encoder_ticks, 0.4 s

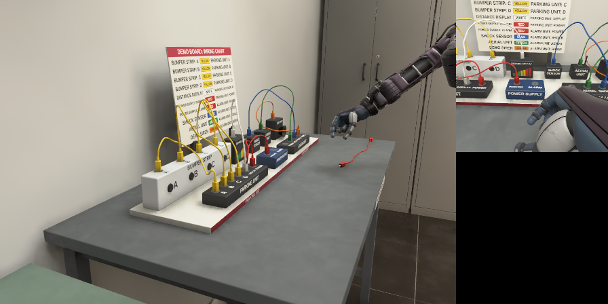R joints 65 130 -106 127 19 -6 120, 260 -444 131, 45 42 -79, 66 -75 -3, 16, tips 13 19 105, 13 60 106, 5 36 62, -8 33 56, -18 33 50. Torso joints 671. Base. Camera 690 714 396, -6 -96 -26, -100 7 -1
2786,3527,844,3498,2261,1984,3413,16,13,19,105,13,60,106,5,36,62,-8,33,56,-18,33,50,671,0,0,2048

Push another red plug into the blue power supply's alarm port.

2785,3525,846,3501,2261,1978,3414,16,13,19,105,13,60,105,5,37,62,-8,33,56,-18,33,50,671,-98,-36,2048
